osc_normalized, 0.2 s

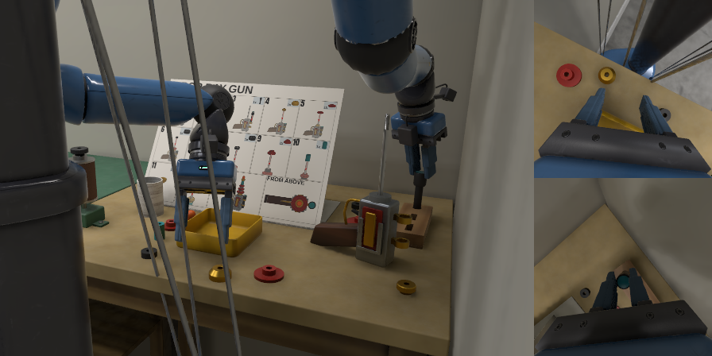R 653 -2 111, 34 -1 -94, -1 -100 0, 24. L 182 108 49, -33 -33 -88, -70 72 0, 62. Base. Camera -232 -508 356, 64 72 -27, 75 -66 2

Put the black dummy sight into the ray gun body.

[0.001, 0.000, 0.094, 0.000, 0.000, 0.000, 1.00, 0.000, 0.000, 0.000, 0.000, 0.000, 0.000, -0.31, 0.000, 0.000, 0.000]
